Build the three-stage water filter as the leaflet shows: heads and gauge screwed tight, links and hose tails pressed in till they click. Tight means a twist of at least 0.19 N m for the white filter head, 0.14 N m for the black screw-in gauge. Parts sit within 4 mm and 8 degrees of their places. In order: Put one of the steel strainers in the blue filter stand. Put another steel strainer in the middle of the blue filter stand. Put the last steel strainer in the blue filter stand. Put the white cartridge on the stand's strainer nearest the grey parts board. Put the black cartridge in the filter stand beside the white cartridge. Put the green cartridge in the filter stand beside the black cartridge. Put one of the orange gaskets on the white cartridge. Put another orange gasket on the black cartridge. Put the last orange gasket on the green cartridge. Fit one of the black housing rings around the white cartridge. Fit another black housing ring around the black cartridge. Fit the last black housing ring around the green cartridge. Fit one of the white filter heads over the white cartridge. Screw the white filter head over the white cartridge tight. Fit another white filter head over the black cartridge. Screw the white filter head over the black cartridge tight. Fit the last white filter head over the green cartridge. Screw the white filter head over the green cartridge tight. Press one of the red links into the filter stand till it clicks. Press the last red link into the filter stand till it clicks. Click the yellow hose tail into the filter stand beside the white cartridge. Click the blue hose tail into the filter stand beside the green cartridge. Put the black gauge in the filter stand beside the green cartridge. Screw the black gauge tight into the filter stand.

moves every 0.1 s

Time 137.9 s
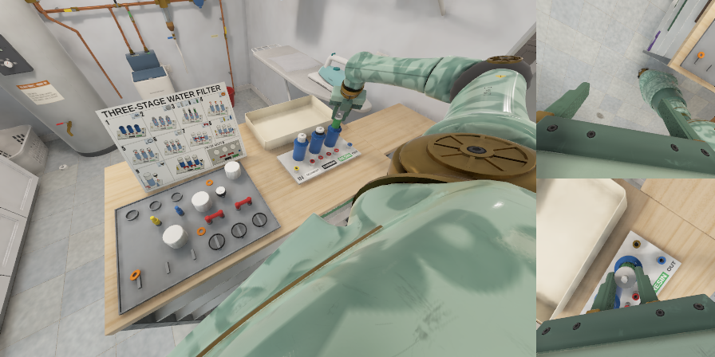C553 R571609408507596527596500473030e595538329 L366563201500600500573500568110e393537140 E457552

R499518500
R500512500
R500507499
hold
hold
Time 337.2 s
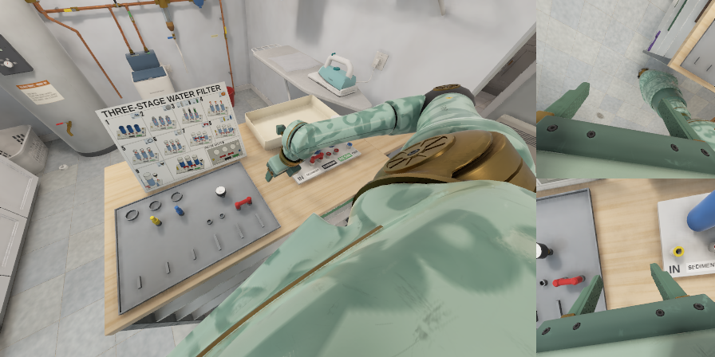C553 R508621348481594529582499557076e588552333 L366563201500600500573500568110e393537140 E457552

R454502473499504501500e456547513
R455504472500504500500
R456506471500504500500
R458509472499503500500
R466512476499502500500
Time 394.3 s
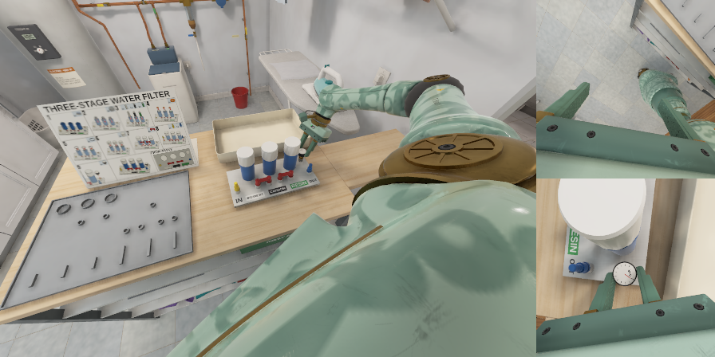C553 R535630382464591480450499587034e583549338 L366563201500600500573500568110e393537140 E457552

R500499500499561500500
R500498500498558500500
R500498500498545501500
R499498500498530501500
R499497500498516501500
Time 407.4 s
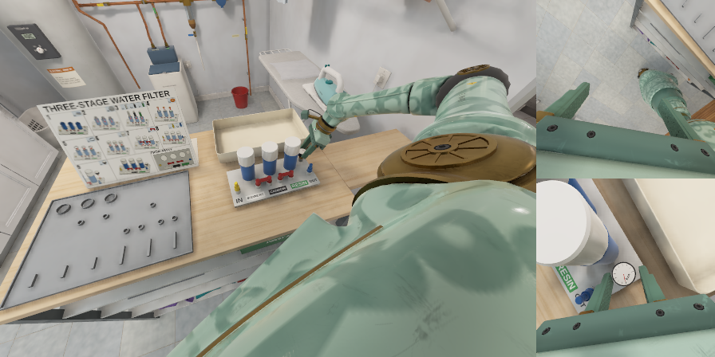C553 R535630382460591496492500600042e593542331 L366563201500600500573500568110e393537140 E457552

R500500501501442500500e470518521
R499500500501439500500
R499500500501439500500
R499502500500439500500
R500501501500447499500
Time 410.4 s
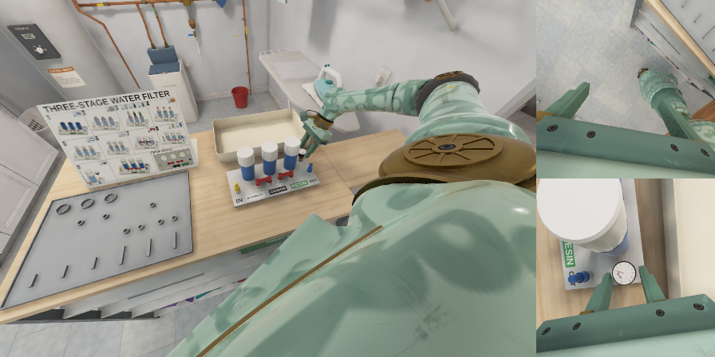C553 R535630383464591480450500587042e587547335 L366563201500600500573500568110e393537140 E457552

R499500501501439500500
R499501499500439499500
R500501500501447499500
R500501500501461499500
R501500500500477499460e485500504
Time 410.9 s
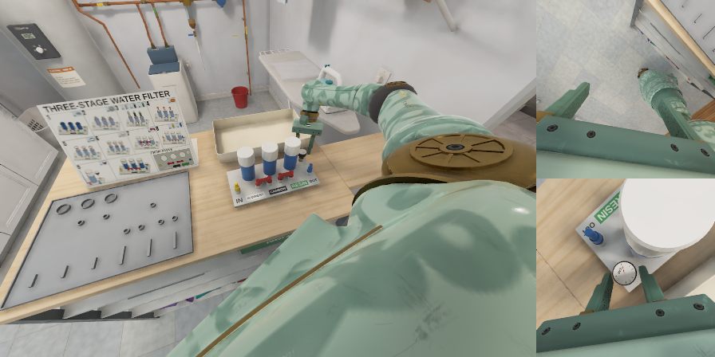C553 R534630383493591459401499515039e568555344 L366563201500600500573500568110e393537140 E457552

R501500500500490499460
R501500500500498500490
R501500500500501500490
R501499500500508499490
R501499500500522499500
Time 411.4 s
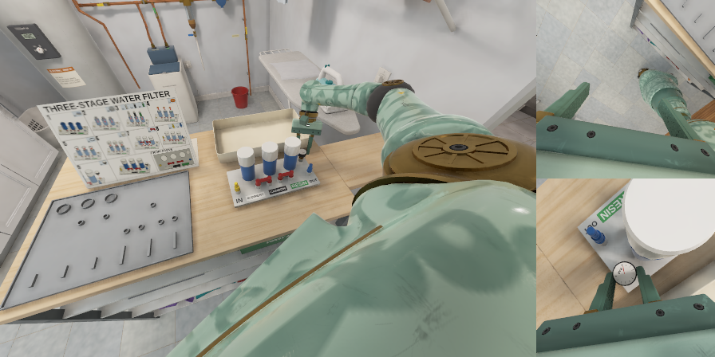C553 R535630383492591459402500518034e567554344 L366563201500600500573500568110e393537140 E457552

R501499500500538499500
R501499500500551499500
R501499500500558499500
R501498500499560500500
R501498500499561500500
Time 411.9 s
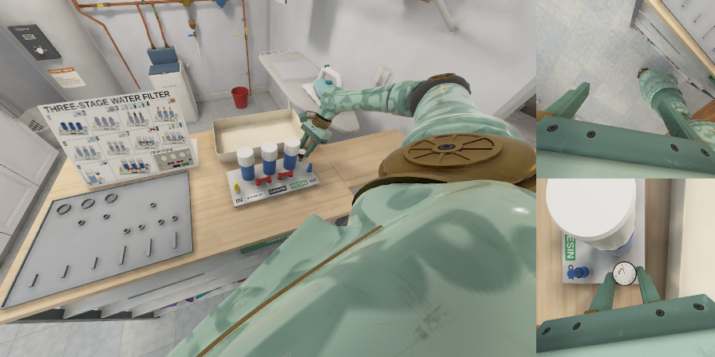C553 R535631383463591485460499592034e585548337 L366563201500600500573500568110e393537140 E457552

R500498500498561500500
R500497500498553501500
R499497500498538501500
R499497501498523501500
R499497501499510502500
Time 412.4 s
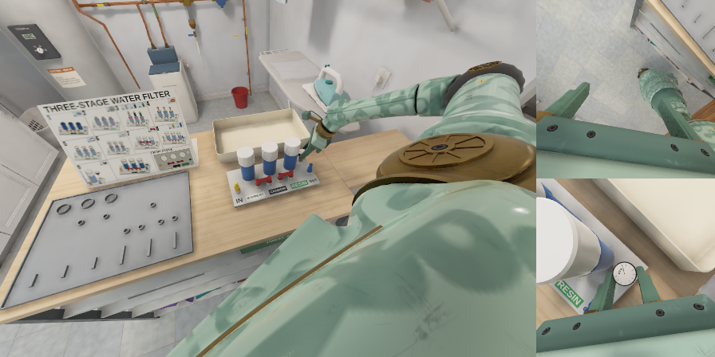C553 R535631382462592512530500595034e595540329 L366563201500600500573500568110e393537140 E457552

hold
hold
hold
R499497501500500501510
R499497501500500501508
hold
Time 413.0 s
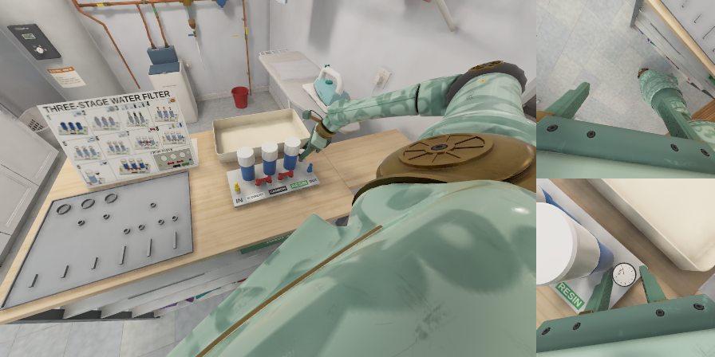C553 R535630382461591513531500595042e595540329 L366563201500600500573500568110e393537140 E457552

hold
R501500500500492499500
R501500500500478499500
R500501501500462500500
R500501501500449500500
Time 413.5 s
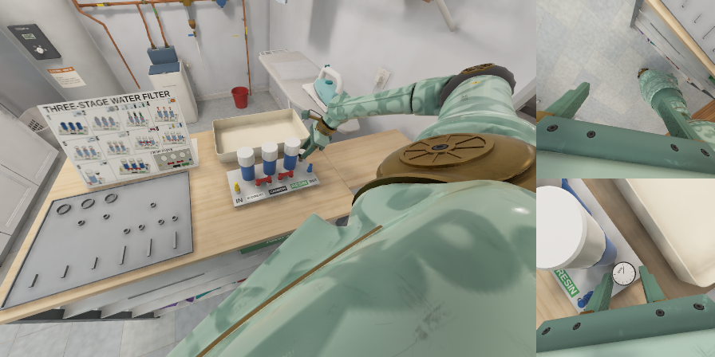C553 R535630382459591500501500600042e593543331 L366563201500600500573500568110e393537140 E457552

R499500501500442500500e470519520
R499500500500440500500
R499500500501439500500
R500502499501439499500
R500501500501447499500e462510516
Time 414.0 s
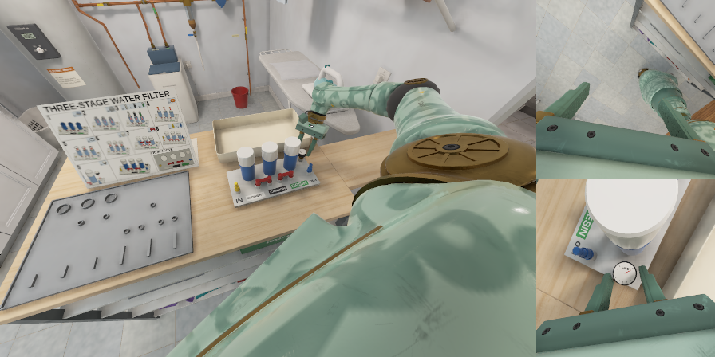C553 R535630383480591464412499547042e574553342 L366563201500600500573500568110e393537140 E457552

R500501500500461499500
R500500501501477499460
R500500500501490499460
R501500500500498500490
R501500500500500500490
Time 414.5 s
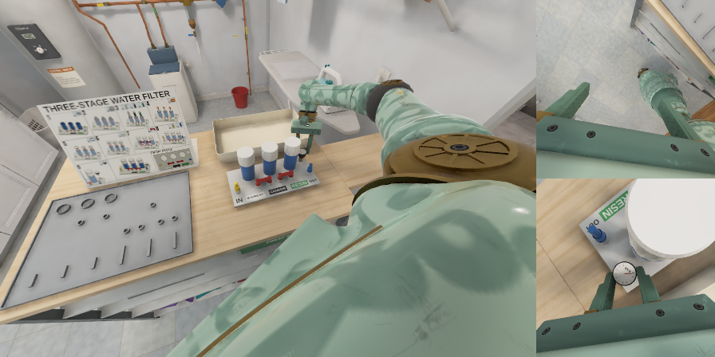C553 R534630383495591459401499510034e567554344 L366563201500600500573500568110e393537140 E457552

R501500500500508499490
R501499500500522500500
R501499500500538500500
R501499500500551499500
R501499500499558499500
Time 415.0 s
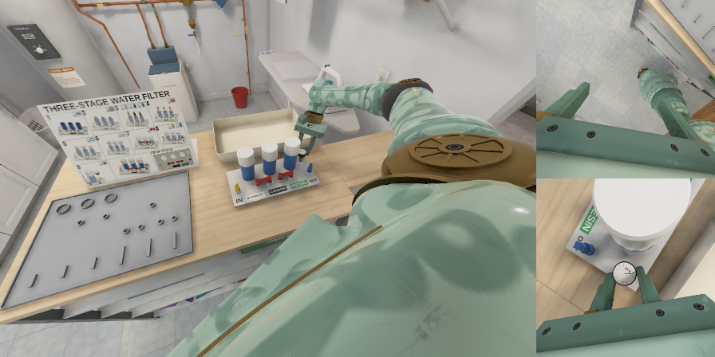C553 R535630383476591467418499557034e576552341 L366563201500600500573500568110e393537140 E457552

R501498500499561500500
R501498500499561500500
R501498500499561500500
R500497500499553501500
R500497500499538501500
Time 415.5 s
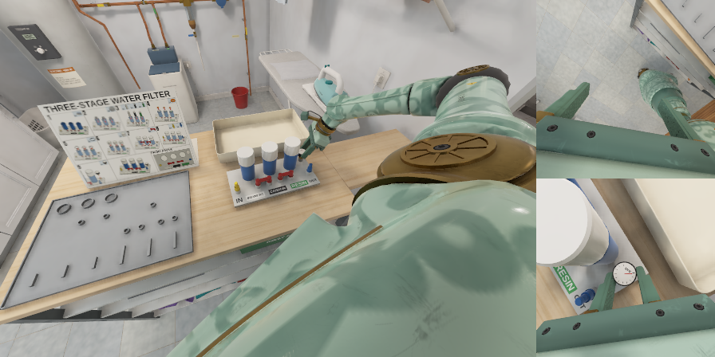C553 R535631382460592505511499599034e594542331 L366563201500600500573500568110e393537140 E457552

R499497501499522502510
R499497501499510502508
hold
hold
R500500499500492500500
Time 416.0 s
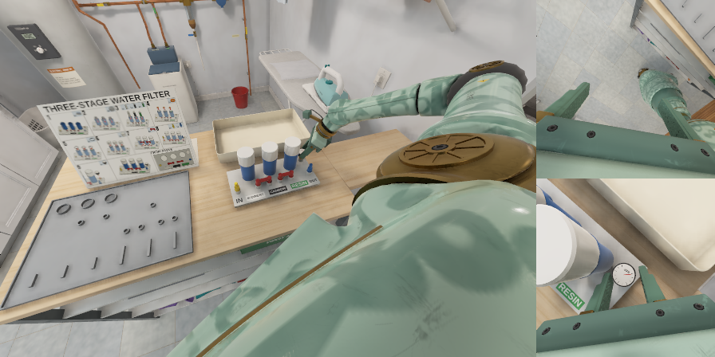C553 R535630382461591513531500595042e595540329 L366563201500600500573500568110e393537140 E457552

R500500500500478499500
R500500501500462499500
R500501501500449500500
R500501501500442500500e470518520
R500501500501439500500
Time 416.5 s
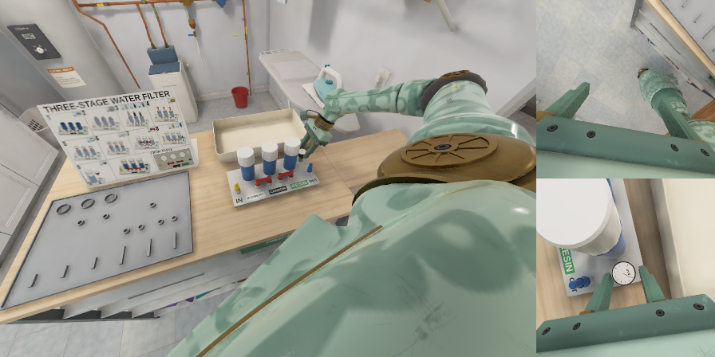C553 R535630382462591484461500592042e587547335 L366563201500600500573500568110e393537140 E457552

R499500501501439500500
R499501499500439499500
R499501500501447499500
R500501500501461499500
R501501500500477499460
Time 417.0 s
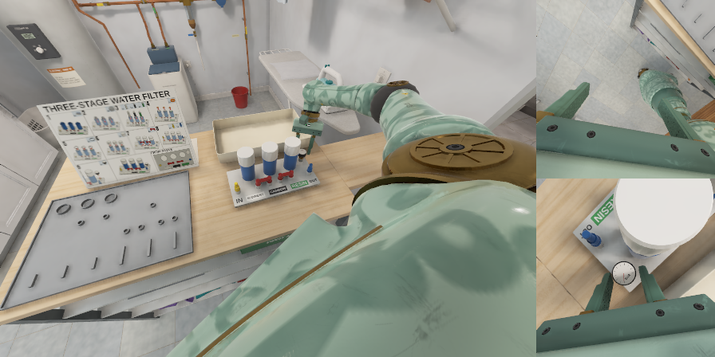C553 R535630383492591460402499519042e568555344 L366563201500600500573500568110e393537140 E457552

R501500500500490499460
R501500500500498500460
hold
R501500500501508499500
R501499500500522499500e513492496
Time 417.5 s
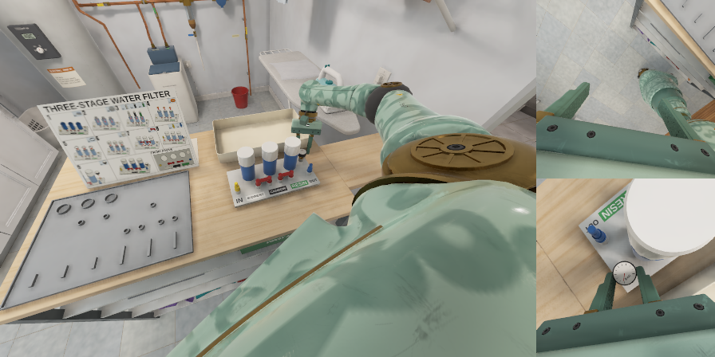C553 R535630383494591459401500514034e567555344 L366563201500600500573500568110e393537140 E457552

R501499499500538500500
R501499499500551500500
R501499499499558500500
R501498500499560500500
R500498500499561500500
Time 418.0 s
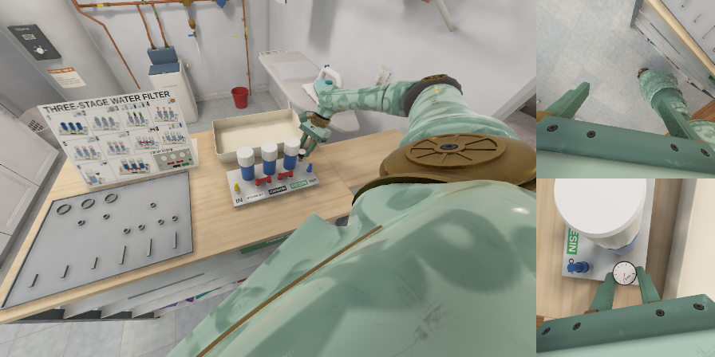C553 R535631383465592481450499586034e585548337 L366563201500600500573500568110e393538140 E457552

R500498500498561500500
R500497500498553501500
R499497501498538502500
R499497501499523502500
hold
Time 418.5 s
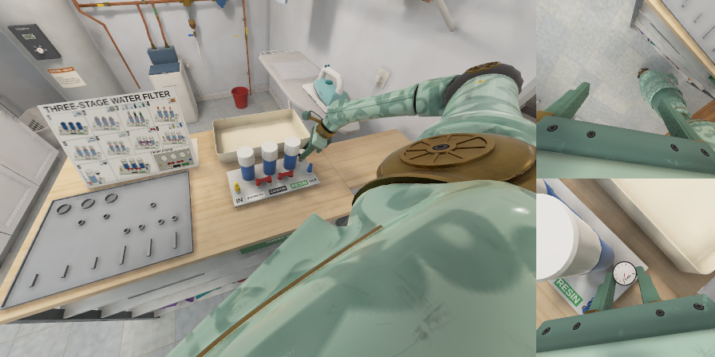C553 R535631382461591512528499596034e595541330 L366563201500600500573500568110e393537140 E457552

hold
hold
R499497501499501501510
R499497501499501501508
hold
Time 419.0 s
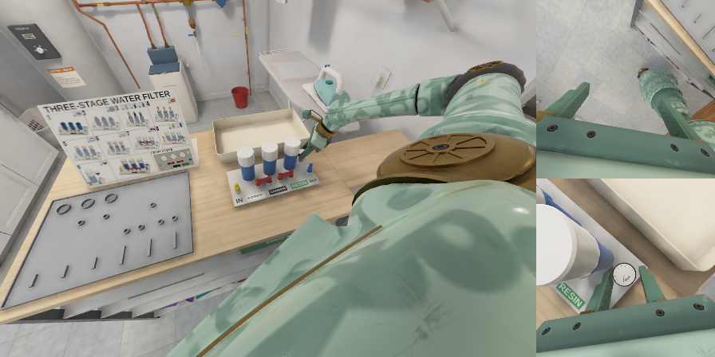C553 R535630382461591513531500595042e595540329 L366563201500600500573500568110e393537140 E457552

hold
R500500500500495500500
R501500500500488500500
R500500500500479500500
R500500501501472500500
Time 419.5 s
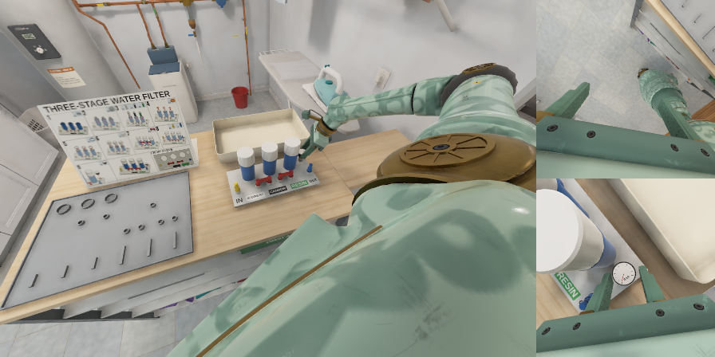C553 R535630382459591504509500600042e594541330 L366563201500600500573500568110e393537140 E457552

R500500501501473500500
R500500500500480500500
R500500499500488500500
R500500500500494500500
R500500500500499500460
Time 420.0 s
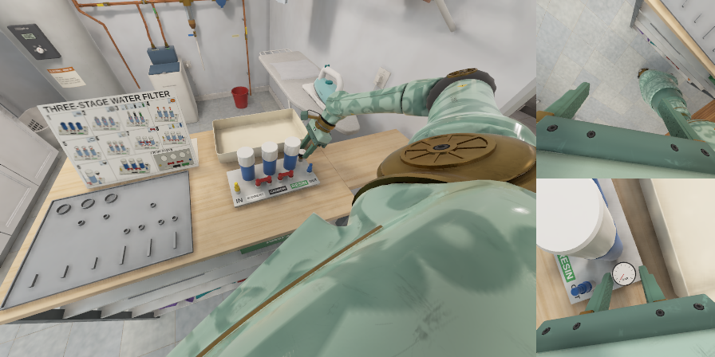C553 R535630383459591493482500598042e590545333 L366563201500600500573500568110e393537140 E457552

R500500500500500500460
R501500501500501500465
hold
R501500501500505499500
R501500501500512499500
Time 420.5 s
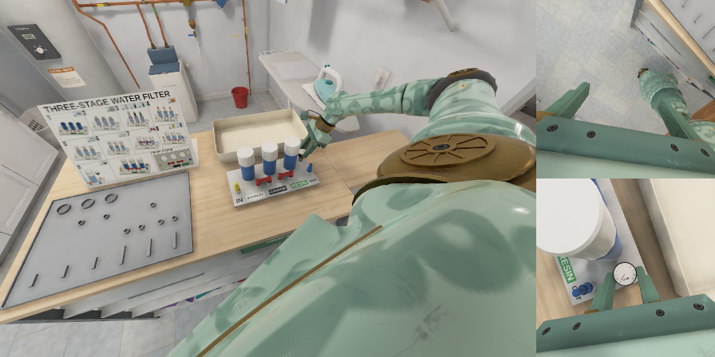C553 R535630382459591495487500599034e591544333 L366563201500600500573500568110e393537140 E457552

R501500501500521500500
R500499501500528500500
R500499501500528500500
R500499501500521501500
R500499501500512501500
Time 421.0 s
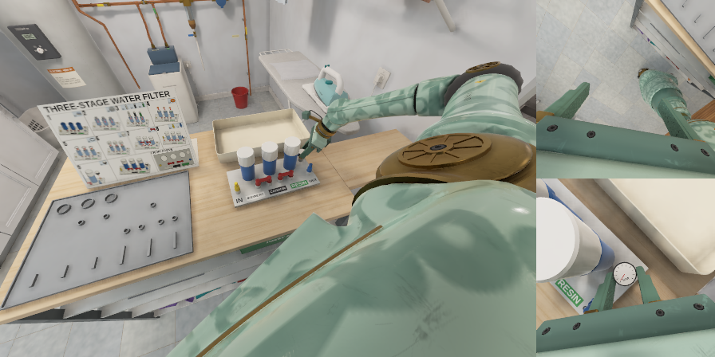C553 R535631382461591512528500596034e595541330 L366563201500600500573500568110e393537140 E457552

hold
R500499501500502500500
hold
hold
hold
R500499501500500501510
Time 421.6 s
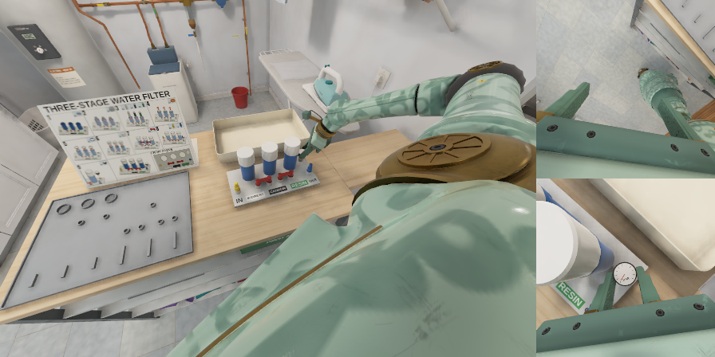C553 R535631382461591513530500595034e595540329 L366563201500600500573500568110e393537140 E457552

R500499501500500501508
hold
hold
R501500500500493499500
R501500500500481499500
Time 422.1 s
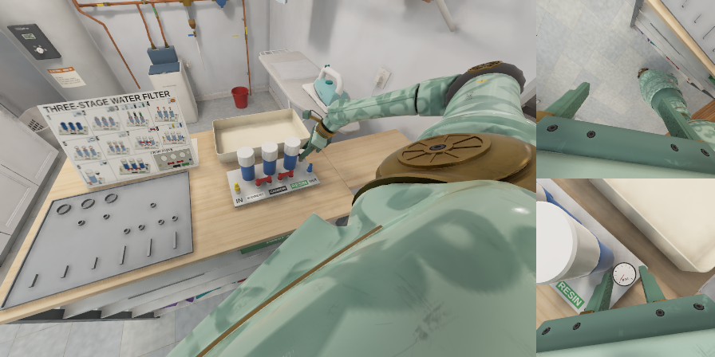C553 R535631382461591511527500596042e595541330 L366563201500600500573500568110e393537140 E457552

R500500500500474500500
R500500500500474500500
R500500500500481500500
hold
R500500500500498500460
